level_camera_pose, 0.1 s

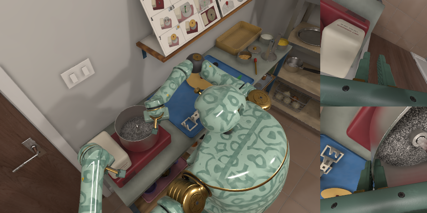R -87 888 599, -5 96 28, -99 0 -15, 5. L -284 793 300, -17 98 11, -52 1 -85, 16. Base. Camera 1078, -6 79 61, 100 8 0
R478722400495596528401500485005 L429698325483598511448501415016 B500500500

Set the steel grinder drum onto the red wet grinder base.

R479722398496596528401499487007 L429698325483598511448500415016
